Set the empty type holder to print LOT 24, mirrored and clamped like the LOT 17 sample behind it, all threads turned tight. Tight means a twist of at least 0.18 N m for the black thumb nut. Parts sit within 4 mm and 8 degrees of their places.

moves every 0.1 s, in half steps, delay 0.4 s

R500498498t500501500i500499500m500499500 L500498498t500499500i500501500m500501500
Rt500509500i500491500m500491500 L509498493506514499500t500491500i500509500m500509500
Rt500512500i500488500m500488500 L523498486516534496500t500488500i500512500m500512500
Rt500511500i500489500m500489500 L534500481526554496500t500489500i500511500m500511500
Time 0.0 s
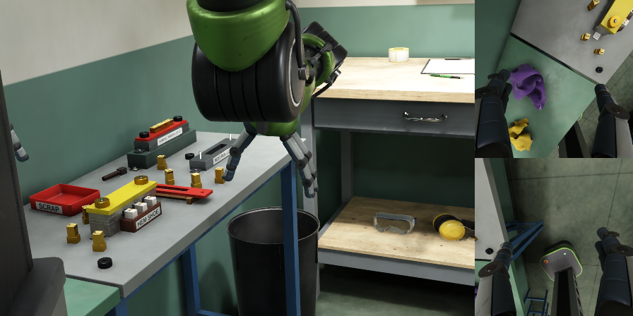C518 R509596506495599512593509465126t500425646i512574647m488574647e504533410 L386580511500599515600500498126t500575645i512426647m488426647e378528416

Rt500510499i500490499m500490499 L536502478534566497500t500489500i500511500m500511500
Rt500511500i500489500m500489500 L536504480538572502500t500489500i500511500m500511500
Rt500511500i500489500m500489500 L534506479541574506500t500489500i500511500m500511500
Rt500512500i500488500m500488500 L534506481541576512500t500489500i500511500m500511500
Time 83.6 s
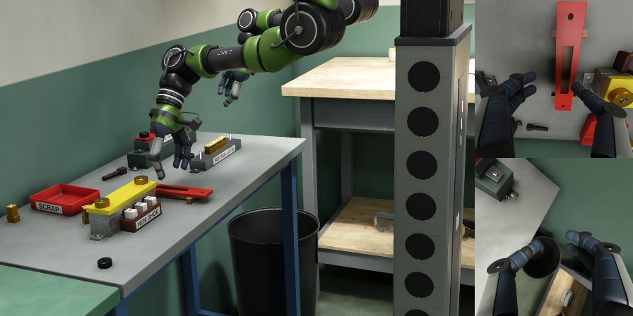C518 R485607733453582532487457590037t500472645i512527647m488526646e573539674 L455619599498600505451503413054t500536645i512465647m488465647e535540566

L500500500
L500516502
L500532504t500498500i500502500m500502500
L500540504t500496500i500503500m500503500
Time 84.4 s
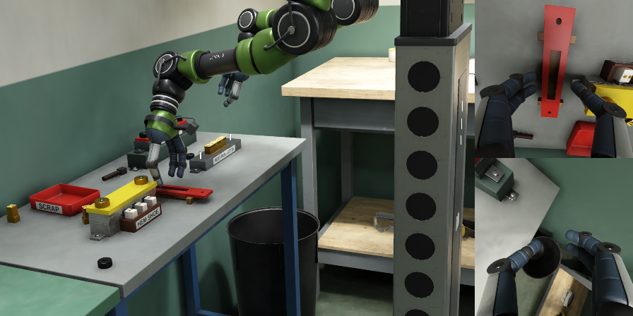C518 R485607733453582532487457589037t500472645i512527647m488526646e573539674 L454622595500600500457500410053t500536645i512465647m488465647e532540568

L502506498t500495500i500506500m500506500
Li500505500m500505500
Lt500499500i500501500m500501500
Lt500495498i500504498m500504498
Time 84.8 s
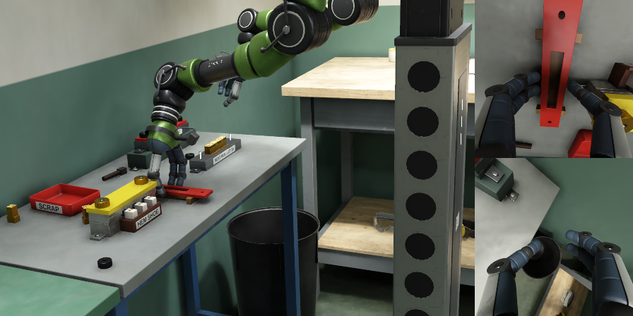C518 R485607733453582532487457589037t500472645i512527647m488526646e573539674 L454628596500600500457500410040t500529645i512471647m488472647e530540569

Lt500490497i500508498m500508498
Lt500488496i500510497m500510497
Lt500488497i500510498m500511498
hold
Lt500488497
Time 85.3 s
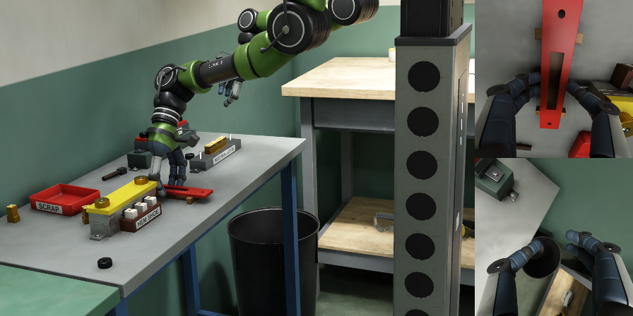C518 R485607733453582532487457590037t500472645i512527647m488526646e573539674 L454629596500600500457500410036t500526645i512473646m488473646e530540570

L503490508500510502500
L509470527501530506500
L515452557501552512500
L524446586500566518500
L533452609500574520500
L538460625498576520500
L543466633498578520500
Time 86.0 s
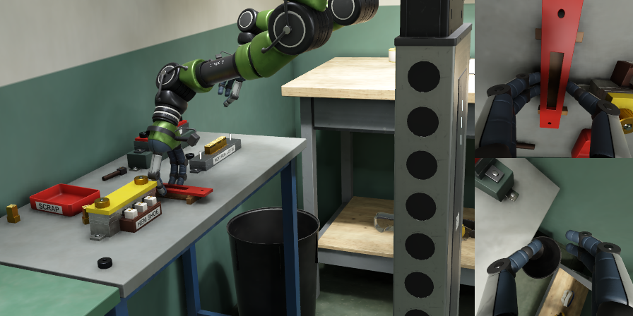C518 R485607733453582532487457589037t500472645i512527647m488526646e573539674 L454627597499600500452500412035t500526645i512474647m488474647e531540569

L547472636498578516500
L551478638495580515500
L555484637495580511500
L559490635493580507500
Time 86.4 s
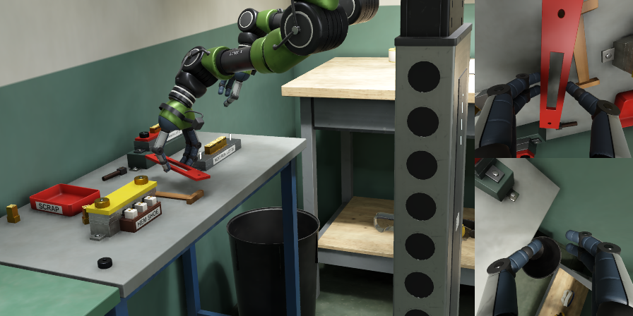C518 R485607733453582532487457589037t500472645i512527647m488526646e573539674 L458619614488599502421492439035t500526645i512474647m488474647e537540565

L563494631490580505500
L560502621490578505500
L556514605490574505500
L544520578492560505500
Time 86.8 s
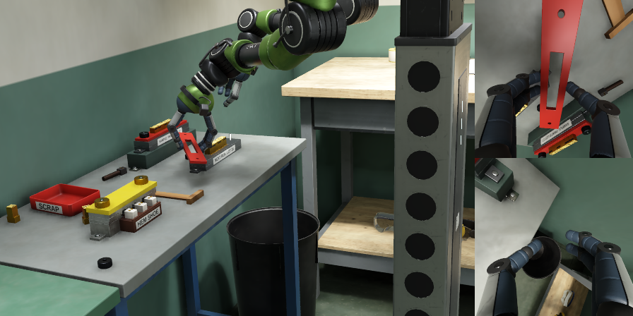C518 R485607733453582532487457589037t500472645i512527647m488526646e573539674 L466615637481598506403483481035t500526645i512474647m488474647e535540565

L526516546
L512508519498516502500
hold
hold
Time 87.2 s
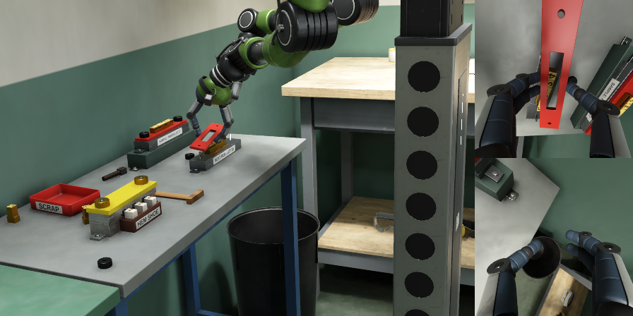C518 R485607733453582532487457590037t500472645i512527647m488526646e573539674 L476616658481598508406480526035t500526645i512474647m488474647e533540572

hold
L500500498502500498500
L500504496502500496500
L500508496501502494500
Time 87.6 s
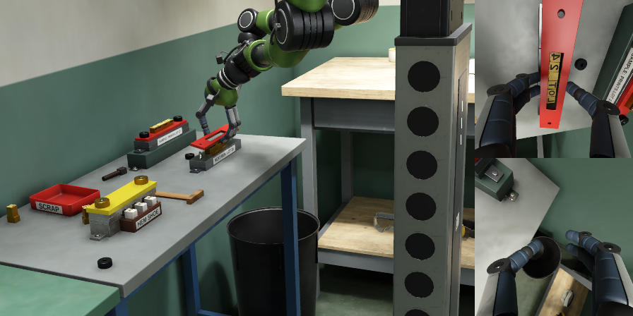C518 R485607733453582532487457590037t500472645i512527647m488526646e573539674 L479618665481598508411479541035t500526645i512474647m488474647e532540575

L500510496
L500510496
L498506498
hold
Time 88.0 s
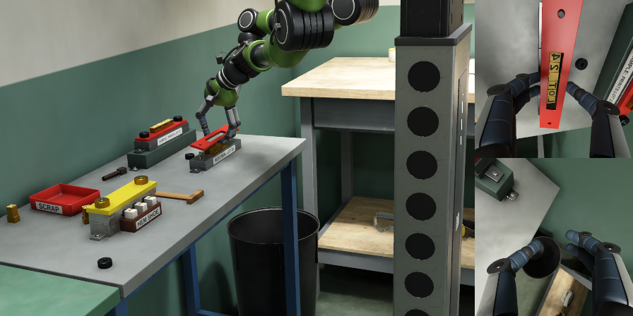C518 R485607733453582532487457590037t500472645i512527647m488526646e573539674 L479618664482598509411480542035t500526645i512474647m488474647e532540574

L496502500497500494500
L498502500495500486500
L496502500490500481500
L498502500490500479500
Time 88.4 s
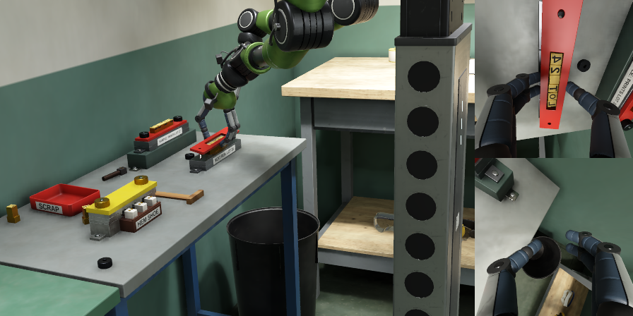C518 R485607733453582532487457590037t500472645i512527647m488526646e573539674 L479620664484598509411481542035t500526645i512474647m488474647e532540575

L498504500490500479500
L498508498490500479500
L498510498
L500512498
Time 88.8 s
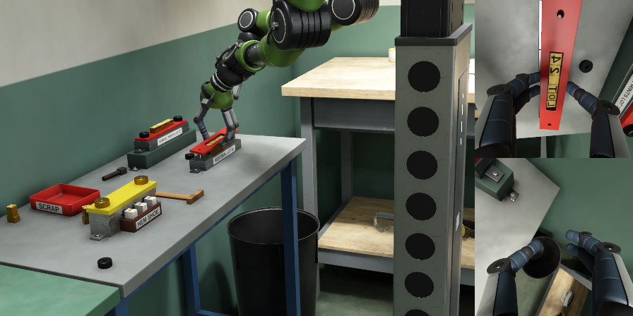C518 R485607733453582532487457590037t500472645i512527647m488526646e573539674 L479620665491599506410489543035t500526645i512473647m488474647e531539577

L502514498
L502514498500500498500
L502512498
L500512498500500500500
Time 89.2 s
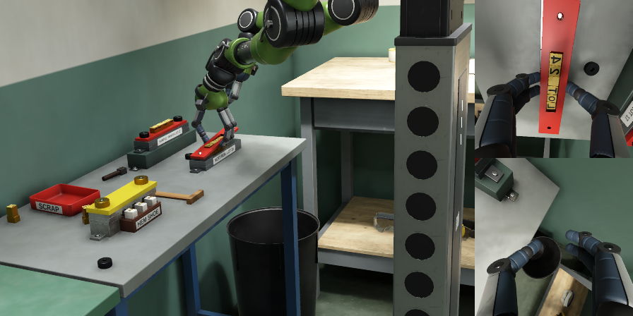C518 R485607733453582532487457590037t500472645i512527647m488526646e573539674 L478622665502600501410501543035t500526645i512473647m488474647e528539582

L500510498
L502498498500500500500
hold
L500498498
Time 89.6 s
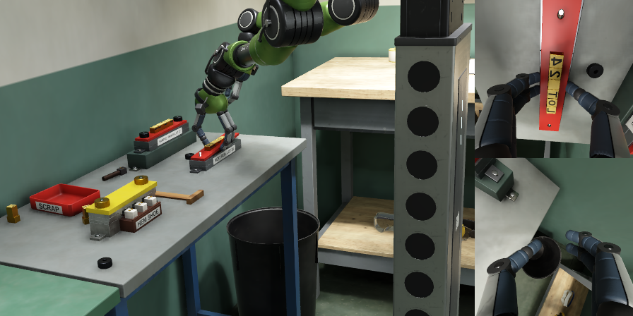C518 R485607733453582532487457590037t500472645i512527647m488526646e573539674 L479624665503600501410502543035t500526645i512473647m488474647e527538583

hold
Lt500489497i500511497m500512496
hold
hold
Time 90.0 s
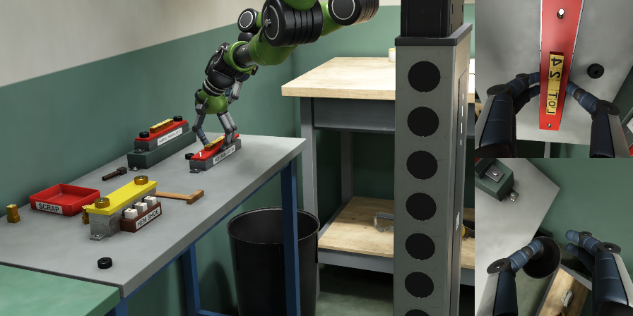C518 R485607733453582532487457590037t500472645i512527647m488526646e573539674 L479625665503600500410503543035t500526645i512473647m488473647e527538583

L500500498
L500502498t500490498i500509498m500509498
Lt500496499i500504499m500504499
Lt500501500i500499500m500499500
Lt500502500i500498500m500498500
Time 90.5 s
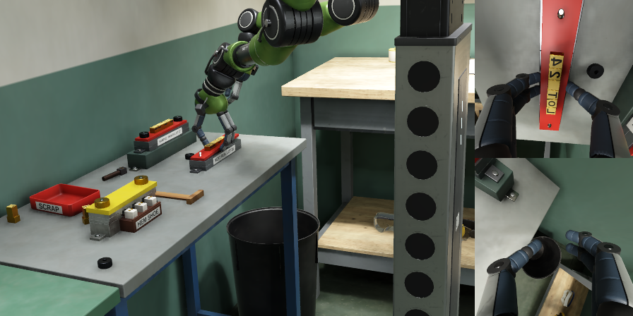C518 R485607733453582532487457590037t500472645i512527647m488526646e573539674 L479625665503600500410503543035t500526645i512474646m488474647e527538583

Lt500503500i500497500m500497500
Lt500504500i500496500m500496500
Lt500505500i500494500m500494500
hold
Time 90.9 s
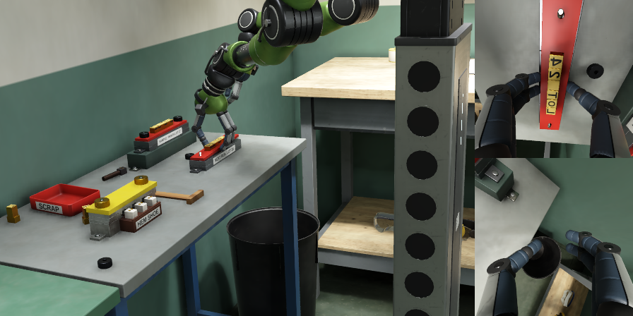C518 R485607733453582532487457590037t500472645i512527647m488526646e573539674 L478625665503600500410503543037t500527645i512473646m488473647e527538583

Li500498500m500498500
hold
Lt500501500
L502498498
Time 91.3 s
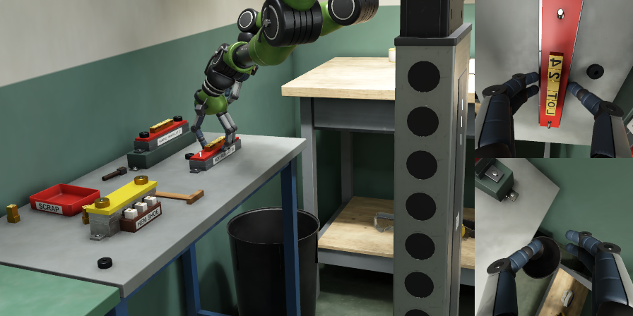C518 R485607733453582532487457590037t500472645i512527647m488526646e573539674 L478625665503600500410503543047t500532645i512468646m488468647e527538583

hold
L502490498
L502480496
L499466488502486504500
R501498494 L498456474507468507500t500498500i500502500m500502500
R496504462496508502500 L498454462511448513500t500496500i500504500m500505500
R490510419490518505500 L497460452516436517500t500496500i500504500
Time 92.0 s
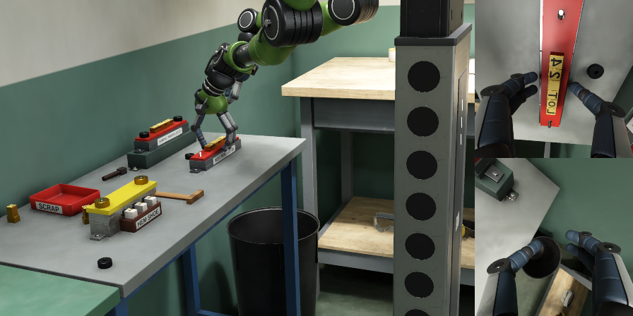C518 R485607733453582532487457590037t500472645i512527647m488526646e573539674 L479624665503600500410503543050t500534645i512467646m488467647e527538583

R483518381481524510500 L497468446520430518500t500496500i500504500m500505500
R477520364473526513500 L494472440522428520500t500499500i500501500m500501500
R471524360465528509500 L494476436526426522500t500495499i500504499m500504499
R461524361460530504500 L494478434528426521500t500499500i500500501m500501500
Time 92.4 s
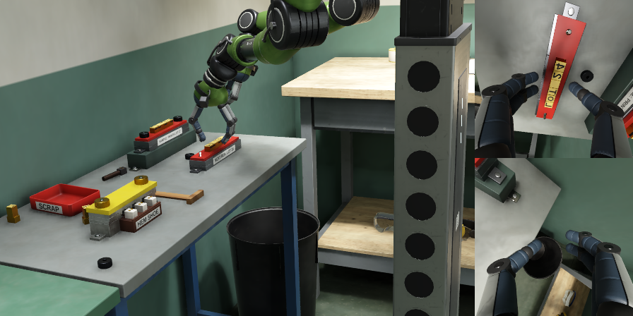C518 R485608730453582532489459590037t500472645i512527647m488526646e574539673 L478617661498600505403497524045t500531645i512469646m488469647e530539578

R451526364457532490500 L493480430532426519500t500495499i500504499m500504499
R443526365457534474500 L493480428534426519500t500500501i500500501m500500501
R433526370458536460500 L491482427536424517500t500495499i500504499m500504499
R428528372461538451500 L491484425538424516500t500502501i500500501m500499501
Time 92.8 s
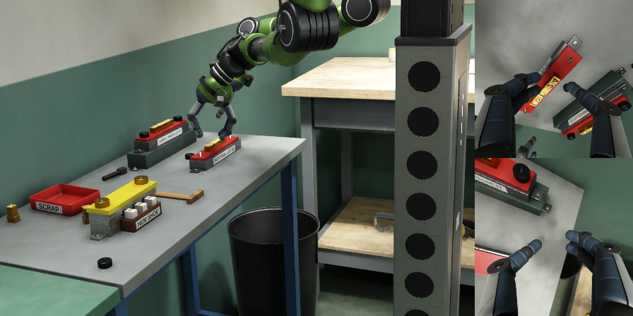C518 R481611708454584527506473596037t500472645i512527647m488526646e580540668 L477613651482597514403485481037t500528645i512472646m488473646e534540569

R424534381465538449500 L491486429535430513500m500499500
R427538390471536453500 L492488434531438511500
R448528423481526466500 L495490448525452508500
R472514456 L496494462519464506500
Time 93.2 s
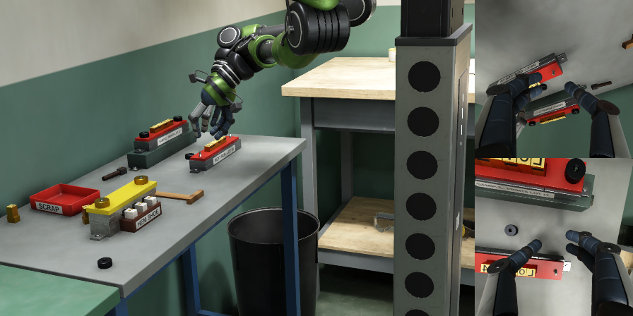C518 R471617685472595513524494597037t500472645i512527647m488526646e573540670 L475610639464591522423484439032t500525645i512474646m488476646e537540560

L500496478
L503498490504490502500
hold
L502498500
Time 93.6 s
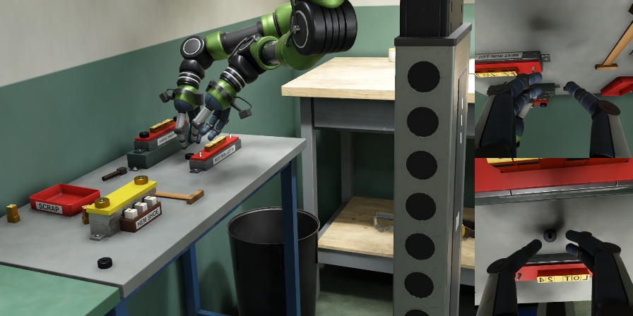C518 R460623668499600501541500591037t500472645i512527647m488526646e549534672 L473608629451584523449494414036t500527646i512473647m488474646e540539554

hold
hold
R502514498
R502528498500502498500i500499500
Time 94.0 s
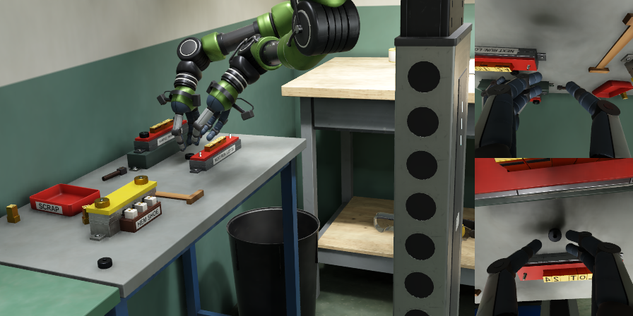C518 R460623667500600500542500591037t500472645i512527647m488526646e546533672 L473607627449583522455496411037t500527646i512473647m488474646e540539553

R502532498t500504499i500497499m500497499
R502528500t500503500i500496500m500497500
R502522500t500511500i500490500m500490500
R502516500t500502500i500498500m500498500
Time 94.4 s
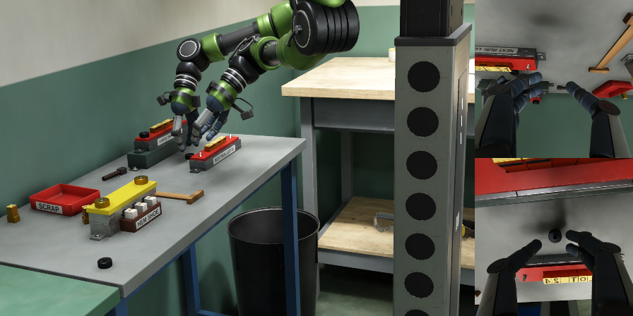C518 R460624667500600500542500591037t500472645i512527647m488526646e546533672 L473607627449583522455496411037t500527646i512473647m488474646e540539553

R502510500t500501500i500498500m500499500
Rt500504500i500496500m500496500
Rt500504500m500496500
Rt500504500m500496500
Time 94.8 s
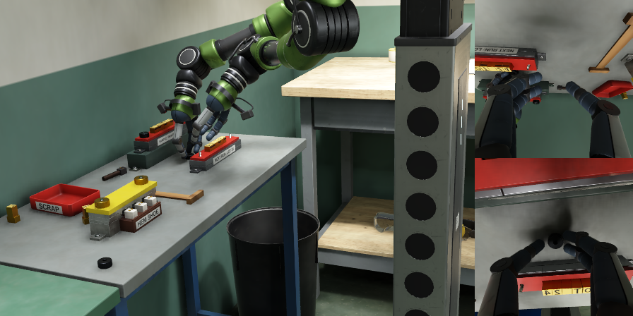C518 R460629667501600500543500590025t500479645i512520647m488520646e542531672 L473607627449583522455496411037t500527646i512473647m488474646e540539553

Rm500499499
Rt500507497i500495498m500495498
Rt500511495i500492496m500492497
Rt500511495i500491496m500491497
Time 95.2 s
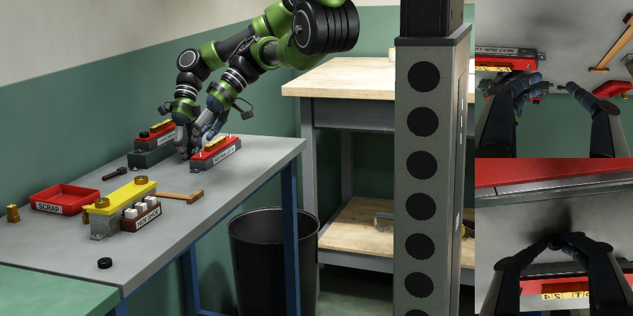C518 R460630667501600500543500590020t500481645i512517647m488518647e541530672 L473607627449583522455496411037t500527646i512473647m488474646e540539553

Rt500509497i500493498
Rt500506498i500495498m500493498
hold
Ri500494498
R504498500
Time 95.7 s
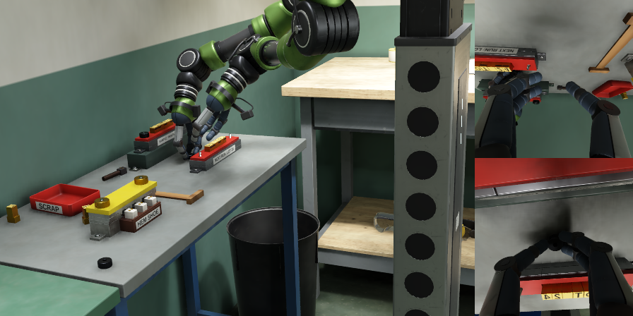C518 R460630667501600500543500590016t500484644i512516646m488518646e541530672 L473607627449583522455496411037t500527646i512473647m488474646e540539553

hold
hold
hold
R519466510500484500500 L494500482511480493500
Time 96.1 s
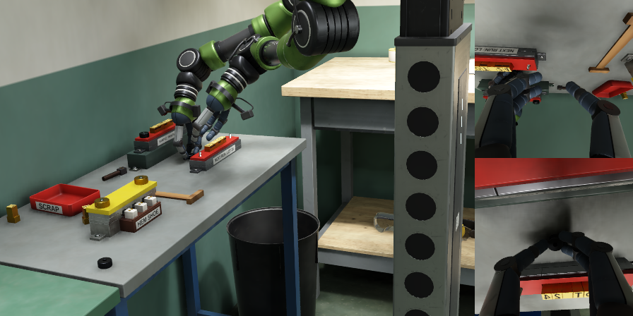C518 R460630667501600500543500590017t500483644i512516646m488518646e541530672 L473607627449583522455496411037t500527646i512473647m488474646e540539553

R538436520500468500500 L487500467523460486500
R566420536500454502500 L481500452532442481500
R589424548500446500500t500508498i500493498m500492498 L483498445534436481500
R606438556500442500500t500509497i500492498m500491497 L483498443533436483500
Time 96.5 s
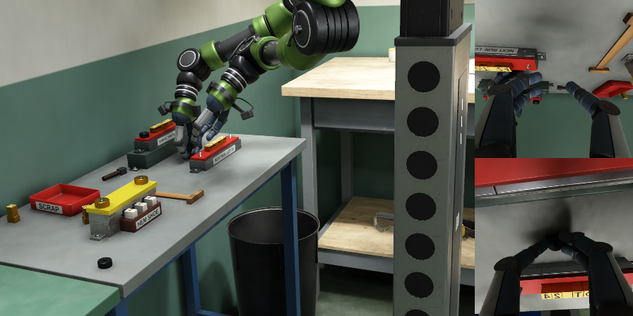C518 R460630667500600500543500590017t500483644i512516646m488518646e541531672 L473607627449583522455496411037t500527646i512473647m488474646e540539553

R612452562500442500500t500510497m500490497 L483500447527442487500
R610478560500446498500t500510496i500492497 L484500457521454490500
R601500553500452498500 L489500469515466493500
R570510536500468498500 L494500482
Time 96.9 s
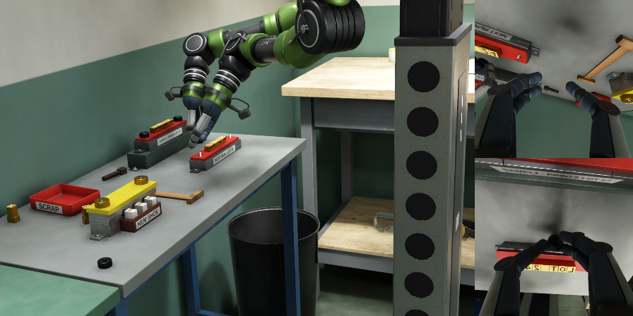C518 R468619672499600500522500598017t500483644i512516646m488518646e553535673 L470608620451584521482514403037t500527646i512473647m488474646e543539552

R538508518
hold
Rt500506499i500495499m500493498
hold
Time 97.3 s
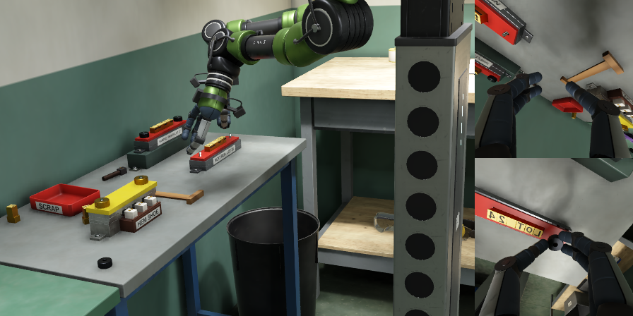C518 R487614682499600500490500600016t500483644i512516646m488518646e565538672 L467608612451585519511528405037t500527646i512473647m488474646e546538553

Rt500506498
R500500498i500495498
R496504498
R492506499
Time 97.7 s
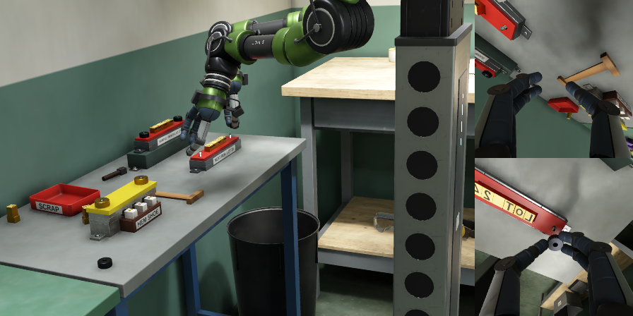C518 R491615685500600500483500599016t500483644i512516646m488518646e567539672 L467608611451585519515529406037t500527646i512473647m488474646e546538553

R490506497
R490506497
R492508497
R492508497 L502498498
